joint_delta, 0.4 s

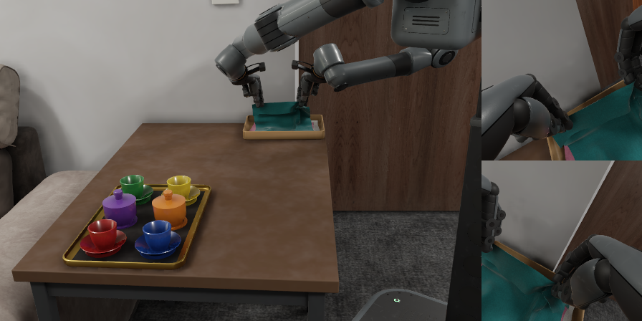R joints 14 28 -56 103 -21 -94 118, 512 -136 96, 30 3 -95, 56 -81 15, 0, tips 18 41 123, 24 55 123, 6 48 125, -14 43 56. L joints 60 20 -68 54 107 -41 -39, 628 -64 94, -15 -25 -96, -45 88 -16, 0, tips 12 -50 122, 23 -46 123, 6 -64 122, -14 -43 56. Torso joints 734. Base. Camera -338 1290 584, 57 -73 -38, -80 -60 -4

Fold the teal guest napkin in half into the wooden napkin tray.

R498458482484496480505500t502523490i499493497m500488493r500500500 L479566473591474517544500t508480491i499510495m500502499r500500500 B500500500
